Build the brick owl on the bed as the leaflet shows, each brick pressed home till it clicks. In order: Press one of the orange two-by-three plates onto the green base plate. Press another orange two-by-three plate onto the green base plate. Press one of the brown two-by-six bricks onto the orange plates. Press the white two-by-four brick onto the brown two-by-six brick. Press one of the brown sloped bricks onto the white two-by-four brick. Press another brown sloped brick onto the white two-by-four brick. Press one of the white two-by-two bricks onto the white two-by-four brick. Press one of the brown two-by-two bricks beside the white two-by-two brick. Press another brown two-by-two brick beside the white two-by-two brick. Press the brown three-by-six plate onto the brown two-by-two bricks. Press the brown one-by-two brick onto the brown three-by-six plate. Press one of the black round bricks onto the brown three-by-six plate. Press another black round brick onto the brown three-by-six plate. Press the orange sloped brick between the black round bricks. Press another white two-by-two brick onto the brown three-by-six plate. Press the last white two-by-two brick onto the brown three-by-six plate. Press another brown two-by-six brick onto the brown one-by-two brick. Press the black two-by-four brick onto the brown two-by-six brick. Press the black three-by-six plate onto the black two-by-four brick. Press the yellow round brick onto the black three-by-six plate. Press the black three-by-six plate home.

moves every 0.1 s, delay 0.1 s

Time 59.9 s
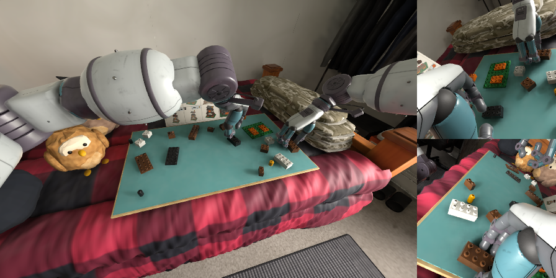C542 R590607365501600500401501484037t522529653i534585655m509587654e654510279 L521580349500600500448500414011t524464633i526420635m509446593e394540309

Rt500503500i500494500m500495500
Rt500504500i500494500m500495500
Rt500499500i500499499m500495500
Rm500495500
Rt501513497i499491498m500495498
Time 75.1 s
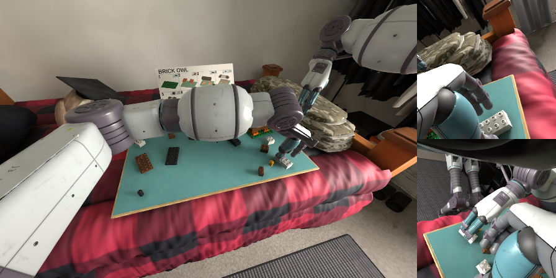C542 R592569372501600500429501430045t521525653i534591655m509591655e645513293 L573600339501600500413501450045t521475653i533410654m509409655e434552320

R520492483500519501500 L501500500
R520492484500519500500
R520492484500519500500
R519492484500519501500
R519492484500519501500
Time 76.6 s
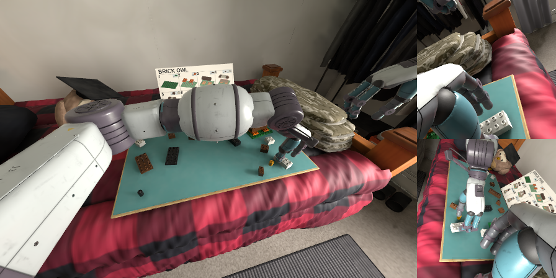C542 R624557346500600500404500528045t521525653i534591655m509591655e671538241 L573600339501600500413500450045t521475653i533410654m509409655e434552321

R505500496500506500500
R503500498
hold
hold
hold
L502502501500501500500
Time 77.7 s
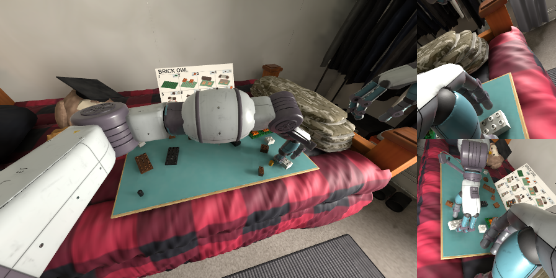C542 R626557344500600500406500535045t521525653i534591655m509591655e672542237 L574605339500600500412500452045t521475653i533410654m509409655e436554320

L500508500
L500505500
hold
hold
Lt500499500i500501500m500502500
Lt500495500i500504500m500505500
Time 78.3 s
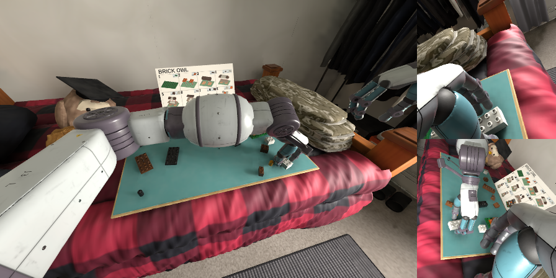C542 R626557344500600500406500535045t521525653i534591655m509591655e672542237 L574608339500600500412500452045t521475653i533410654m509409655e436557320

Lm500505500
Lt500496500i500504500m500505500
Lt500497500i500504500m500505500
Lt500497500i500504500m500505500
Lt500497500i500504500m500506500
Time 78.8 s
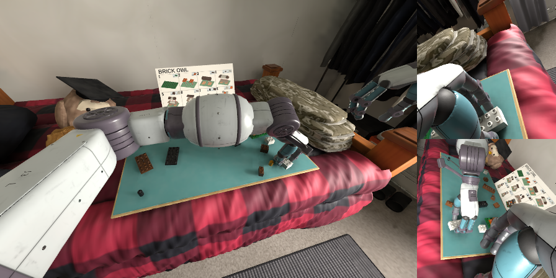C542 R626557344500600500406500535045t521525653i534591655m509591655e672542237 L574608339500600500412500452033t522469653i533415654m509417655e436557320

Lt500496500i500504500m500506500
Lt500501500i500504500m500500499
Lt500499500i500499500m500502499
Lt501486497i499505499m499507497
Lt502472492i499511497m499514495
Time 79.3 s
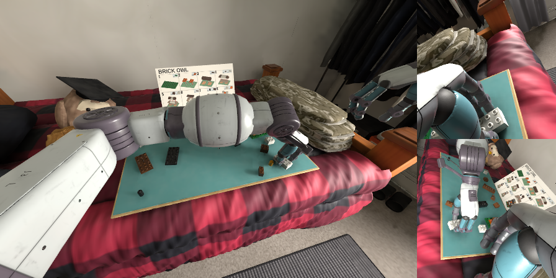C542 R626557344500600500406500535045t521525653i534591655m509591655e672542237 L574608339500600500412500452030t522469653i534418655m509420655e436557320

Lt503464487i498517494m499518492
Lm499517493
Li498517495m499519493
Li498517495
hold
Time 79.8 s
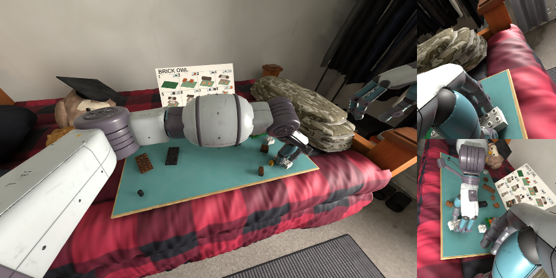C542 R626557344500600500406500535045t521525653i534591655m509591655e672542237 L574608339500600500412500452025t522466653i534419654m509421655e436557320

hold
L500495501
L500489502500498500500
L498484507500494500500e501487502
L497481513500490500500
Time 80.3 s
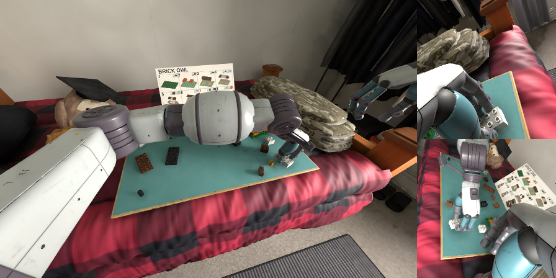C542 R626557344500600500406500535045t521525653i534591655m509591655e672542237 L574605340500600500413500450025t522466653i534420654m510420655e436556320

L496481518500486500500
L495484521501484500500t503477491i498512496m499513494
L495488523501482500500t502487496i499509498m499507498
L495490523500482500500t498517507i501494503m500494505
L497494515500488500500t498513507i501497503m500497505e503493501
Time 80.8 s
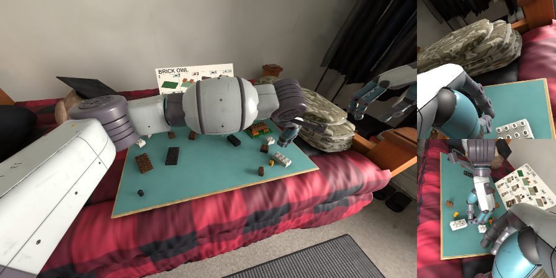C542 R626557344500600500406500535045t521525653i534591655m509591655e672542237 L572596351500600500431500428000t523443647i533431652m508436650e437550321

Lt498509505i501499502m501499503
L500500500t499500502i501502501m501503501
L500500500500500500500t500498501m501500500
L500499499t500505500i500497500m500491500
L500498498500502500500t500509500i500492500m500487500
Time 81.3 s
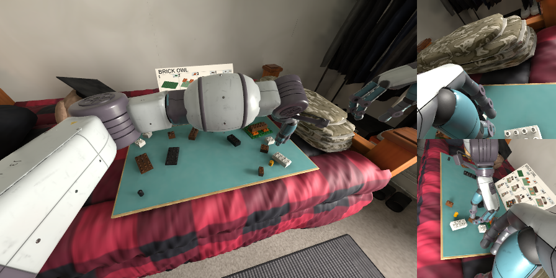C542 R626557344500600500406500535045t521525653i534591655m509591655e672542237 L571595353501600500437500423001t521453653i534430655m509434654e438548321

L501498495500504500500t500512500i500489500m500486500
L501500491500506500500t500512500i500488500m500488500
L501503488500508500500t500512500i500489500m500489500
L501505485500510500500t500510500i500490500m500490500
L501506484500511500500
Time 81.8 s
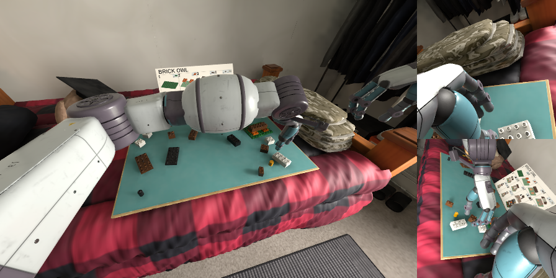C542 R626557344500600500406500535045t521525653i534591655m509591655e672542237 L571595349500600500429500430036t521470653i534414655m509414654e437549321

L501507484500512500500
L501508486500510500500e496502499
L501508488499508500500
L501507491499506500500
L501507495
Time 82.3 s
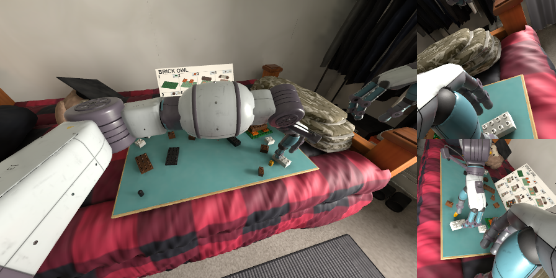C542 R626558345500600500406500535045t521525653i534591655m509591655e672542237 L572599341500600500417500444045t521474653i534409655m509409654e435551321

L500504498500502500500
hold
hold
L500500500
L502502501
L504504502
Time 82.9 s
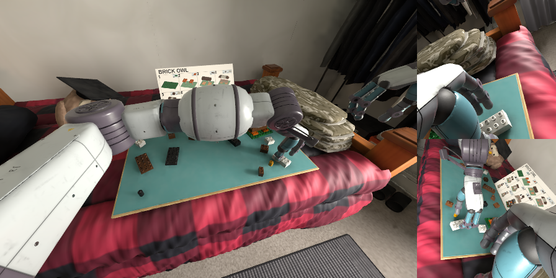C542 R626557345500600500406500535045t521525653i534591655m509591655e672542237 L572601340500600500416500446045t521474653i534409655m509409654e434553321

L504509502
L503513501
L502513500500501500500
L500511500
L500508500
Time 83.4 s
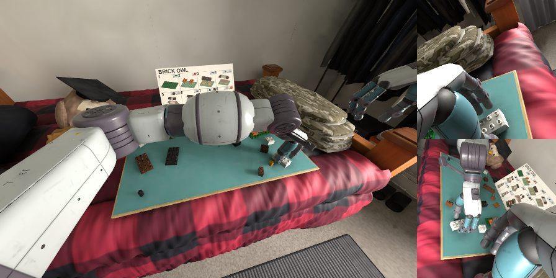C542 R626558345500600500406500535045t521525653i534591655m509591655e672542237 L574606341500600500415500447045t521474653i534409655m509409654e436556320

L500505500
L500502500
hold
Lt500497500i500502500m500501500
Lt500494500i500505500m500505500
Li500505500
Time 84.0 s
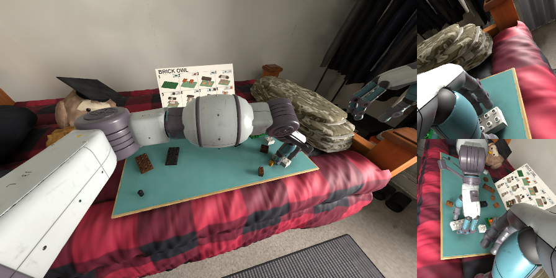C542 R626557345500600500406500535045t521525653i534591655m509591655e672542237 L574608341500600500415500447043t521473653i534410655m509409654e436557320

Lt500495500i500505500m500505500
Lt500496500i500505500m500505500
Lt500496500i500505500m500505500
Lt500496500i500505500m500505500
Lt500500499i500501500m499500500
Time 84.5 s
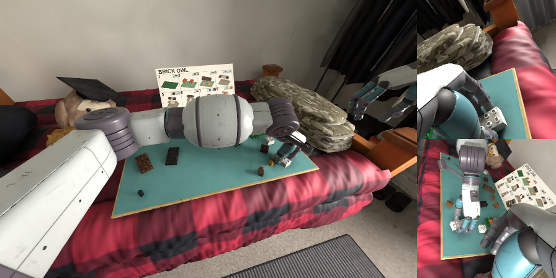C542 R626558345500600500406500535045t521525653i534591655m509591655e672542237 L574608341500600500415500447029t521467654i534417655m509417655e436557320

Lt501487497i499507498m499505498
Lt503473491i498513496m499511495
Lt504464487i497517494m499516493
hold
Li498518494m499517494
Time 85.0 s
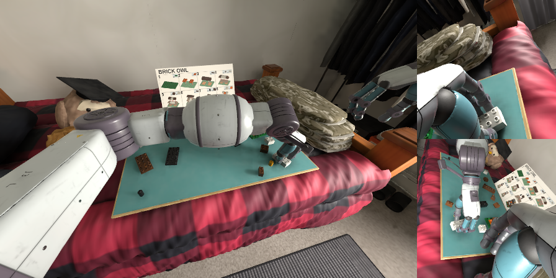C542 R626558345500600500406500535045t521525653i534591655m509591655e672542237 L574608341500600500415500447025t521464653i533419654m509418654e436557320

hold
hold
L500495501500499500500
L499489503500498500500
L498483507500494500500e502486503
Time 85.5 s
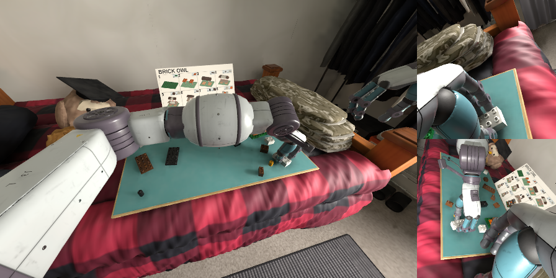C542 R626558345500600500406500535045t521525653i534591655m509591655e672542237 L574607341500600500416500446025t521464653i534419654m509418654e436557320

L497481512500490500500
L497481517500486500500
L496484521500484500500
L495488522500483500500
L495491522500482500500
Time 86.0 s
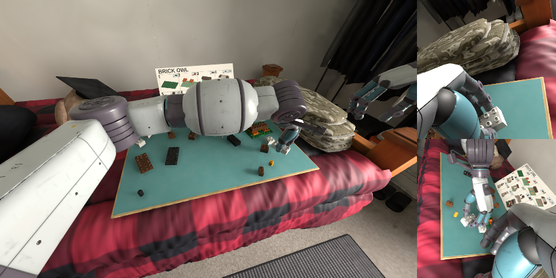C542 R626557344500600500406500535045t521525653i534591655m509591655e672542237 L572597350500600499430500428025t521464653i534419654m509418654e437551321

L495492522501482500500
L496493522501482500500e509492501
L496494522501482500500e512490502
L495495522501482500500
L495497522501482500500
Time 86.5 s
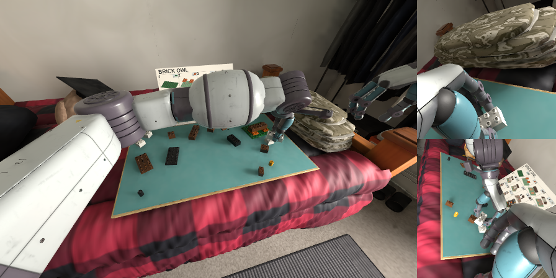C542 R626557344500600500406500535045t521525653i534591655m509591655e672542237 L569593362501600500458500409025t521464653i534419654m509418654e441547322

L496496522501482500500
L496498522500482501500
L495499522501483501500e515495500
L496499522501483500500e516494500
L495499522501482500500e517495500
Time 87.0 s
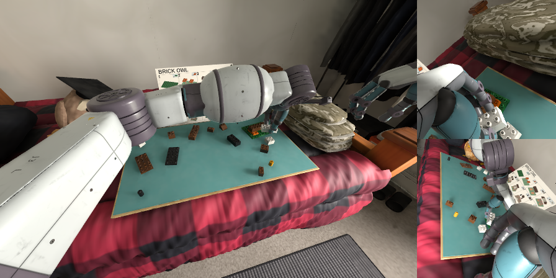C542 R626557345500600500406500535045t521525653i534591655m509591655e672542237 L566592374501600500490500400025t521464653i534419654m509418654e449546322

L495501522501482501500e519498500
L495502522501482501500e519499499
L496503521501482500500e520497499
L496503521501483500500e520490499
L497505518501486500500e520486500
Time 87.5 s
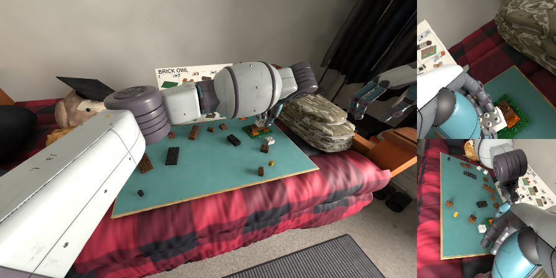C542 R626557344500600500406500535045t521525653i534591655m509591655e672542237 L564593386501600501524501403025t521464653i534419654m509418654e458544322

L497506515501488501500e515490498
L498507510500492501500
L498506506500495500500
L499504503
L500501501
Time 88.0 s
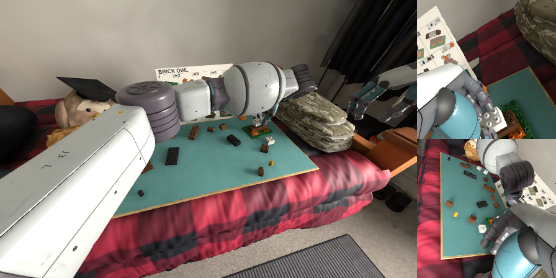C542 R626558345500600500406500535045t521525653i534591655m509591655e672542237 L562597392501600501540501408025t521464653i534419654m509418654e466542321

L501500500501500500500
hold
hold
L499502500500500502500
L499504500499499503500
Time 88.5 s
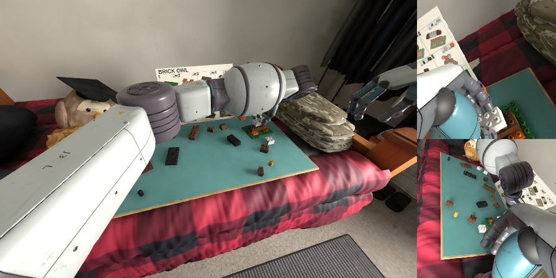C542 R626557345500600500406500535045t521525653i534591655m509591655e672542237 L563597392500600502540502408025t521464653i534419654m509418654e466542321

L500505500
L500506500
L500506500
L500505500
L500503500
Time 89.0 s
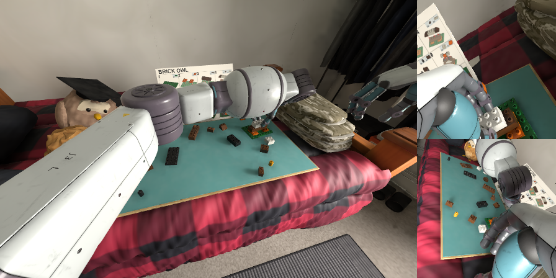C542 R626557344500600500406500535045t521525653i534591655m509591655e672542237 L563600392498600501541502409025t521464653i534419654m509418654e468543321

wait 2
L500505500
L500507500
L500509500
L500511500
L500513500
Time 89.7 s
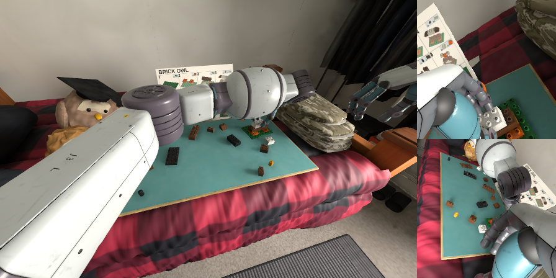C542 R626557345500600500406500535045t521525653i534591655m509591655e672542238 L563600392498600502541502409025t521464653i534419654m509418654e468544321

L500516500
L500517500
L500517500
hold
hold
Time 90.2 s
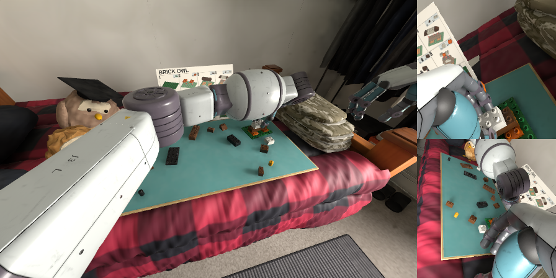C542 R626557345500600500406500535045t521525653i534591655m509591655e672542238 L563601393498600502541503409025t521464652i534419654m509418654e468545321

hold
L500513500
L500508500e499499500
L500504500
L500501500t503474492i498513497m499512496
L500500500t501491498i499505499m500504499
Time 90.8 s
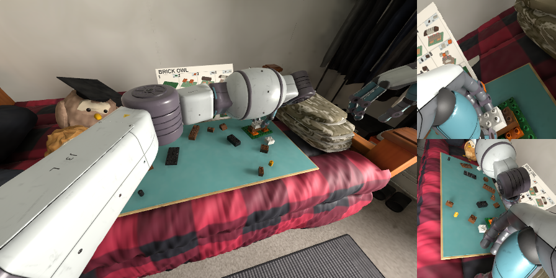C542 R626557345500600500406500535045t521525653i534591655m509591655e672542237 L562600392498600502541502409025t521464653i534419654m509418654e468543321

Lt500500499i500499500m500500499
Lt500500499m500499500
Lt500500499i500499500
Lt501500500m500499500
Lt500502501i500497500m500497500
Lt500507501i500493500m500494500
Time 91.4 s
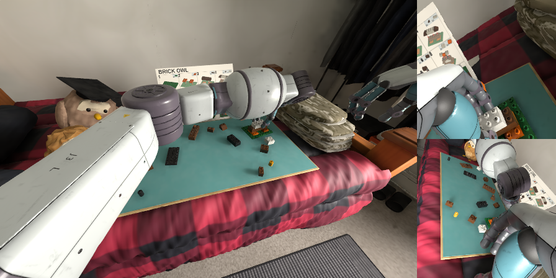C542 R626557345500600500406500535045t521525653i534591655m509591655e672542237 L562601392498600501541502409030t521467652i534417655m509416654e468543321

Lm500494500
Lt501504500i500497500m500497500
hold
Li499501500m500501500
hold
L500499500
L500497500
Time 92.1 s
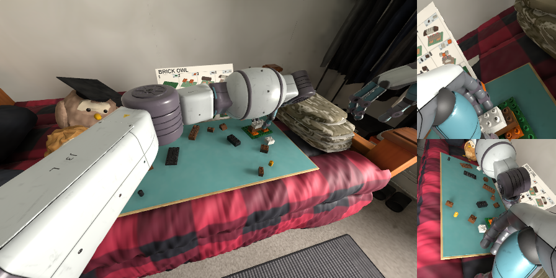C542 R626557345500600500406500535045t521525653i534591655m509591655e672542237 L562601392498600501541502409041t521473653i533411655m509411654e468544321

L500493500
L500489500
L500486500
L499486500
L495487500
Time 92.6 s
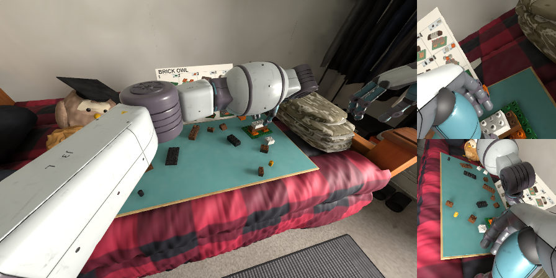C542 R626557345500600500406500535045t521525653i534591655m509591655e672542237 L563595392498600501541502409041t521473653i533411655m509411654e468542321

L491490500
L486494500e485494502
L485498500
L490499500
L496500500
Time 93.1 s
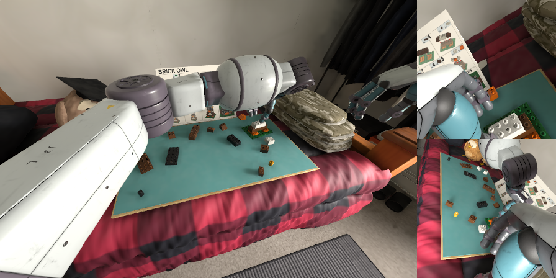C542 R626557344500600500406500535045t521525653i534591655m509591655e672542237 L557592392498600501541502409041t521473653i533411655m509411654e462539322

hold
hold
hold
Lt500505501i500494501m500505498
Lt499517503i496480503m499520484
Lt500527502i495468501m499532463
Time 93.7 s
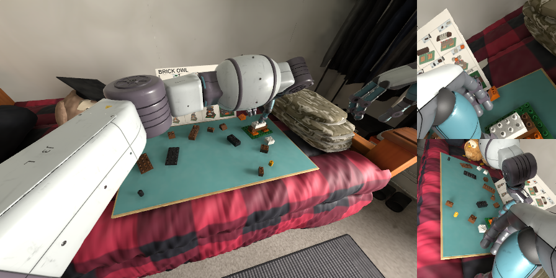C542 R626557344500600500406500535045t521525653i534591655m509591655e672542237 L556592392498600501541502409042t521474653i533410655m509412654e461539322

Lt500534498i492468497m500528452
Lt501525496i493479495m501513462
Li493490497m501503476
Lm500501489
Lm500500494
